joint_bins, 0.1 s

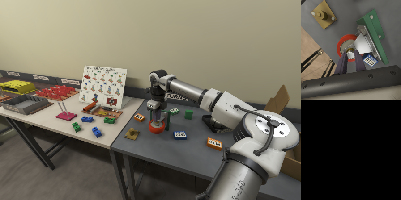R joints 56 112 -81 99 -67 95 -9, 730 -28 137, 0 0 -100, 81 -58 0, 20. Torso joints 627. Base. Camera 261 1 514, 87 1 -49, 1 -100 0

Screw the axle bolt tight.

128 127 128 128 126 128 170 0 129 128 128 128
